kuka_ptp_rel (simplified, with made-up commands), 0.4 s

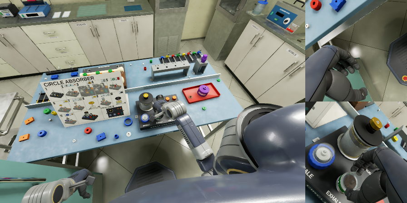R joints -41 -11 32 110 5 -64 1, 414 -163 89, 0 0 -100, 99 16 0, 34, tips 16 21 124, 23 70 125, 7 71 125, -10 41 58, -22 41 52. L joints -26 -51 26 133 19 -76 7, 157 252 93, -47 0 -88, -88 0 47, 40, tips 15 -19 124, 21 -74 125, 4 -74 126, -12 -75 122, -27 -77 109. Torso joints 740. Base. Head -18 56. Camera 98 -22 739, 53 -17 -83, -31 -95 0

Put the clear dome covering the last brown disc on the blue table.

R: PTP_REL {A1 0.37, A2 1.21, A3 0.52, A4 2.40, A5 0.01, A6 -3.47, A7 -0.83}
R: GRIP(19.1)
R: SET_ring({ring_x -0.4, ring_y 1.1, ring_z -1.2})
L: GRIP(40.3)
